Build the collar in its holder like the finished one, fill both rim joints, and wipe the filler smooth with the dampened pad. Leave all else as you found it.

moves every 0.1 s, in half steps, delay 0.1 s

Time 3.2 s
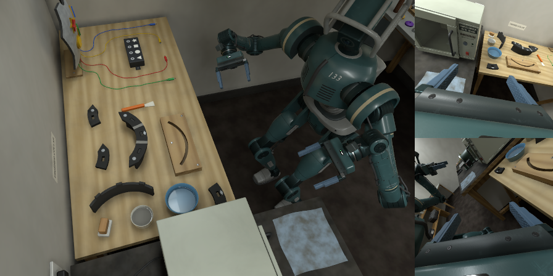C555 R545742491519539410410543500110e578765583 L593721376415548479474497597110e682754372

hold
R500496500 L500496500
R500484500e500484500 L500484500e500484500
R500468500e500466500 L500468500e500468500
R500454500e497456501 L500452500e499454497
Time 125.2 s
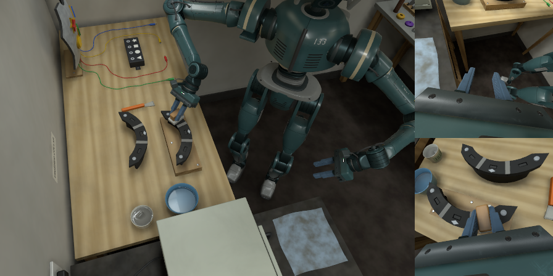C555 R480759457456578456429500571024e479698548 L616757397430570515522501598040e712722436

hold
R493506496501500498500
hold
R494508495 L496500498
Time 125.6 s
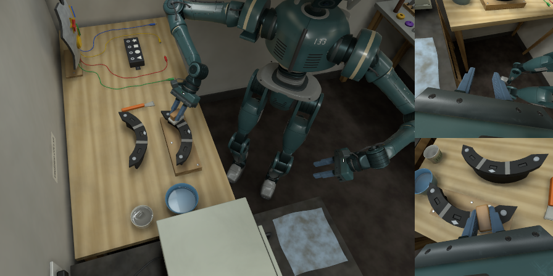C555 R480759457455577455429500571025e479698549 L616757397430570515522500598040e712722436

hold
hold
R502508501
R504498502
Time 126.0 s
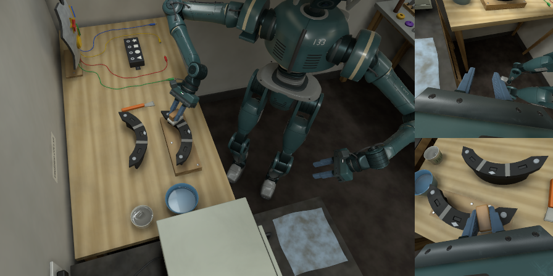C555 R479759456455577455429500571024e479698548 L616757397430570515522500598040e712722436

R507486504502500496500
R513480504503498495500
R517482506504498493500
R512490504
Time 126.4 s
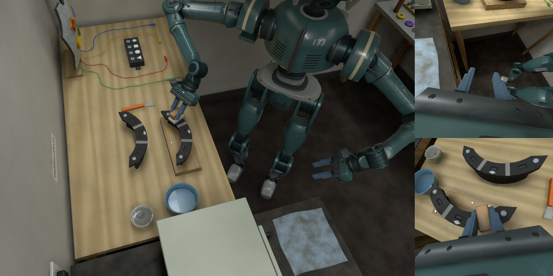C555 R481756457458579456429501570024e479696549 L616757397430570515522500598040e712722436

hold
hold
R502500501
R502498501
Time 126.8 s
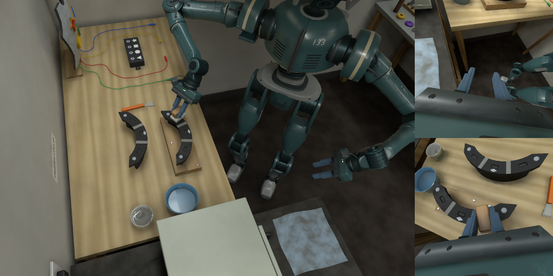C555 R482755457459580457429502570024e479696550 L616757397430570515522500598040e712722436

R500486500
R498476499
R498474499
R500480500
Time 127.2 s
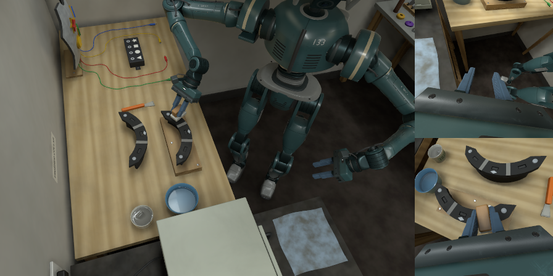C555 R482753457459580456429502570024e479695550 L616757397430570515522500598040e712722436

R500488500
hold
hold
hold
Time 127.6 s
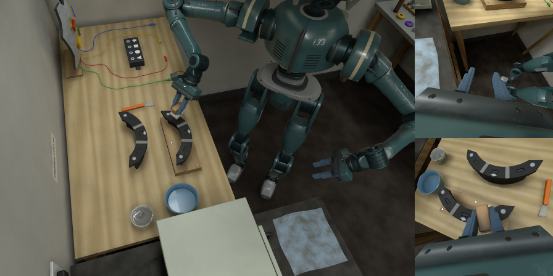C555 R482750457459580456429502570024e479695550 L616757397430570515522500598040e712722436

hold
hold
R501502503
hold
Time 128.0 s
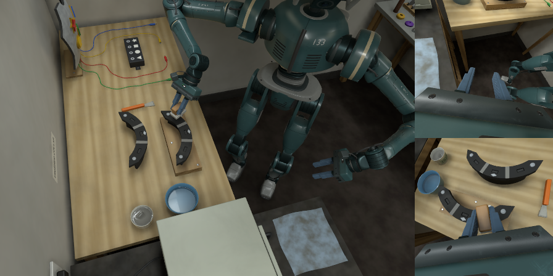C555 R482750457459580456429502570024e479695550 L616757397430570515522500598040e712722436

hold
hold
B502498501
B510493505
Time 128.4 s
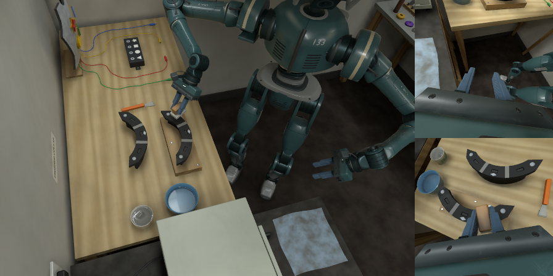C555 R482750457459580456429502570024e479695550 L616757397430570515522500598040e712722436

B521486511
B532479517
B540473521
B546469524
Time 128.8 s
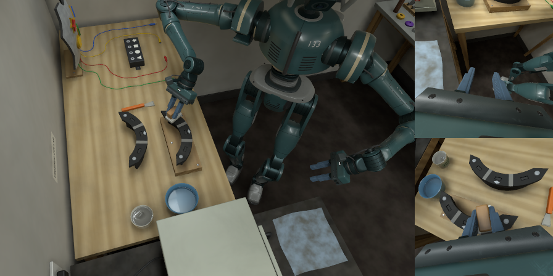C555 R474750447461580455426502567024e465695537 L610757391430570513518500598040e703722433

B548468525
B548468525
B545470524
B540473521
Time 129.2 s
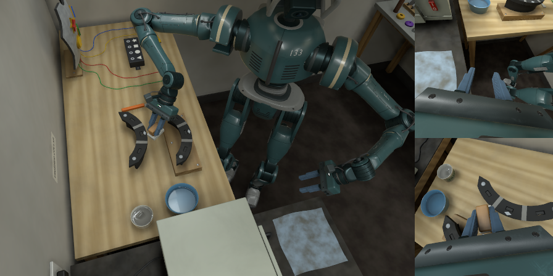C555 R458750424464580452421502562024e443695514 L598757379429570508511500599040e687722428

B531479516
B521486511
B510494506
hold
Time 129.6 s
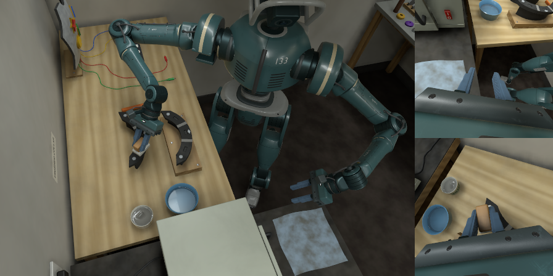C555 R449750410467580451419502558024e432695502 L591757371429570505507500600040e680722425

hold
hold
hold
hold
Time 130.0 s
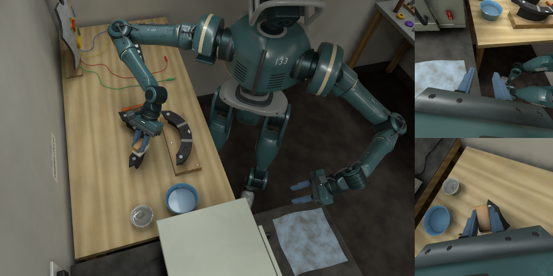C555 R450750411466580451419502558024e433695502 L591757372429570504507500600040e681722425

hold
R490508471500492500500
R477516438499484502500
R467518413499478502500
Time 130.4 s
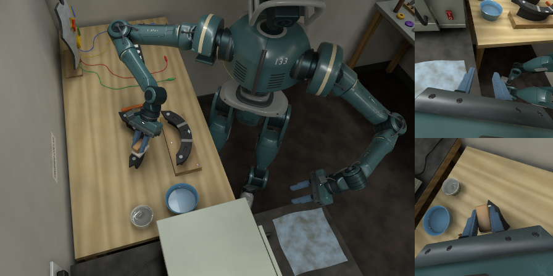C555 R449750408468580450417502556024e433695501 L591757372429570504507500600040e680722425

R464514402498474504500
R462510396496472503500
R463510395496472503500
R463510395499474502500
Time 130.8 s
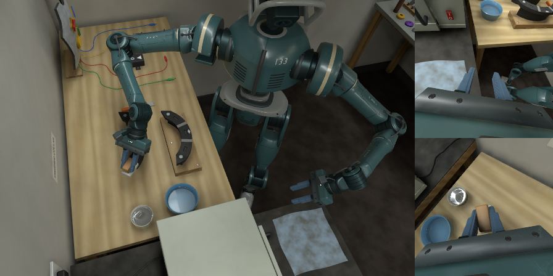C555 R440754386478579444408501538024e433702486 L591757372429570504507500600040e680722425

R462510396499474502500e514514422
R462514396498472504500e519512420
R461518398496472503500
R464528406496476503500
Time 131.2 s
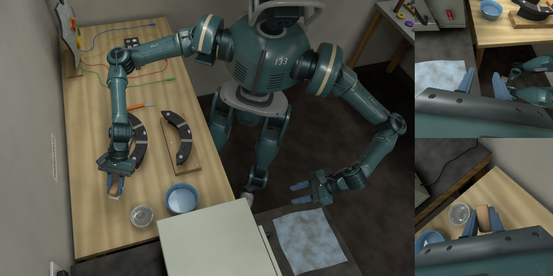C555 R433756366487579440402501522024e436704473 L591757372429570504507500600040e680722425

R467538413498478504500
R475550429499482502500
R481558448499488502500
R489566472499492502500
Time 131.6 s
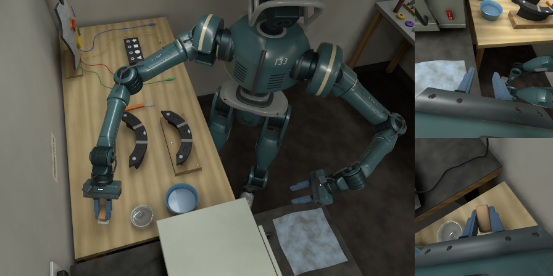C555 R426766347498578438400500504024e448711451 L591757371429570504506500600040e680722425

R495564488
R499550497
R500532500
R500518500
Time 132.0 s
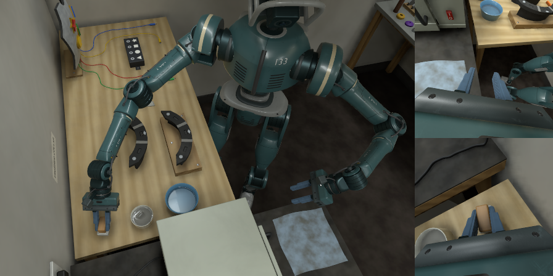C555 R425778345499578437400500501024e454716446 L591757371429570504507500600040e680722425

hold
hold
hold
hold
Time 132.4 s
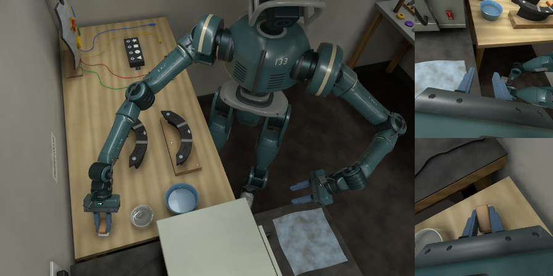C555 R425779345499578437400500501024e454717445 L591757371429570504507500600040e680722425

hold
R500498500
hold
hold
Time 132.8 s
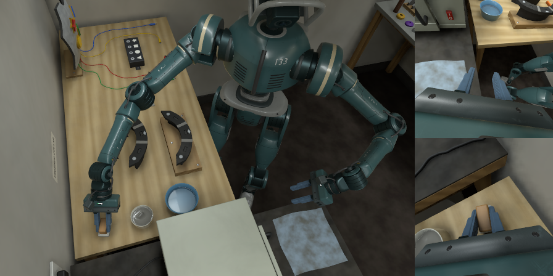C555 R425779345499578437400500501024e454717445 L591757371429570504507500600040e680722425

hold
R500500500500500500524
hold
hold
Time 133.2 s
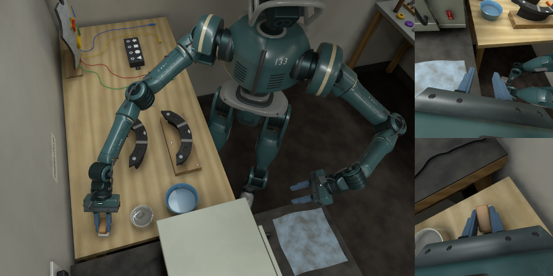C555 R425779345499578437400500501029e454717445 L591757372429570504507500600040e680722425

hold
hold
hold
hold
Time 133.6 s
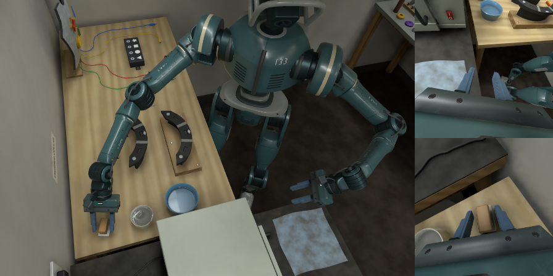C555 R425779345499578437400500501048e454717445 L591757372429570504507500600040e680722425

hold
R500468500 L475490519500504500500
R500436500 L449480540500508500528
R497414501 L430476557499512502500
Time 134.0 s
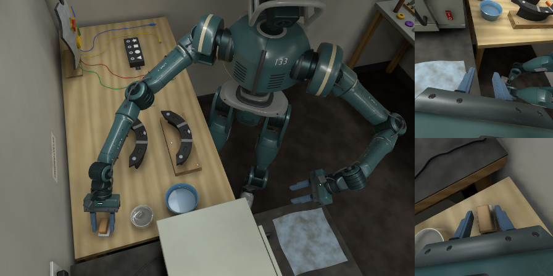C555 R425777344499578437400500501048e453716446 L589757373429570505508500600040e680722425

R500412500 L421480566501514503500
R500426500 L415484568501514503500
R500448500 L414486569502514501500
R500474500 L413488568502516501500
